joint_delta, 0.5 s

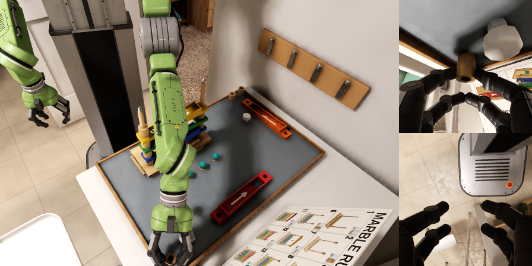R joints -9 -57 20 113 31 -97 -51, 134 -185 799, -9 0 -100, 0 100 0, 44, tips 18 -30 146, 18 30 147, -18 30 146, -18 -30 147. L joints -7 24 5 45 25 -41 -101, 695 87 810, 61 -22 -76, 33 94 0, 19, tips 18 17 146, 18 -17 146, -18 -6 142, -18 6 142. Torso joints 819. Base. Camera 839 73 1446, -60 24 -76, 31 95 6

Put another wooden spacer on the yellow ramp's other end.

R499499500501500501500501t500500500i500500500m500500500r500500500 L502421569597500402569485t500489496i500516494m500503499r500496498 B500500500
